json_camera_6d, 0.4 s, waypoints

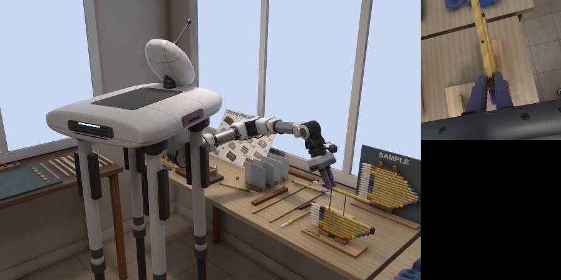R 457 172 1483, 34 94 -7, -75 22 -62, 13. Base. Camera 1665, -1 -94 -33
{"arm": {"position": [0.457, 0.172, 1.483], "rotation": [0.570, -0.258, -0.780, -0.750, 0.224, -0.622], "gripper": 0.013}, "base": [0.000, 0.000, 0.000]}

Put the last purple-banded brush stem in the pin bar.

{"arm": {"position": [0.457, 0.232, 1.504], "rotation": [0.570, -0.259, -0.780, -0.750, 0.223, -0.623], "gripper": 0.000}, "base": [0.000, 0.000, 0.000]}
